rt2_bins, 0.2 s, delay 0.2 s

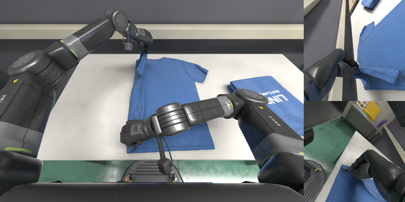R 207 72 88, 0 9 -100, 1 100 9, 0, tips 13 41 124, 22 48 125, 3 49 126, -13 47 122, -27 49 110. L 675 36 176, 37 2 -93, -27 96 -9, 0, tips 14 -41 125, 23 -51 126, 3 -51 125, -13 -47 122, -28 -49 109. Base. Head 0 52. Camera 103 1 533, 56 0 -83, 0 -100 0

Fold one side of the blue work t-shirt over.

0 128 122 126 130 128 128 255 128 128 128 128 128 128 128 128 128 128 128 128 128 128 128 128 113 121 130 125 125 254 128 128 128 128 128 128 128 128 128 128 128 128 128 128 128 128 128 128 128 128
